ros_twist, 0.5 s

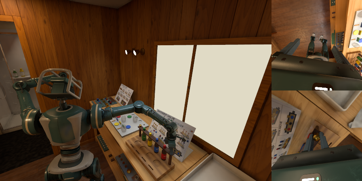R -157 -733 167, -3 -7 -100, -94 34 1, 21. L 400 116 435, 0 0 -100, 0 -100 0, 110. Base. Camera -795 -366 893, 93 -15 -34, -16 -99 0

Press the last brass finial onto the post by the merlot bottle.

right_twist: {linear: {x: 0.000, y: 0.001, z: -0.007}, angular: {x: 0.00, y: 0.01, z: 0.00}}
right_gripper: {position: 0.040}
left_twist: {linear: {x: 0.000, y: 0.000, z: 0.000}, angular: {x: 0.00, y: 0.00, z: 0.00}}
left_gripper: {position: 0.110}
cmd_vel: {linear: {x: 0.000, y: 0.000}, angular: {z: 0.000}}
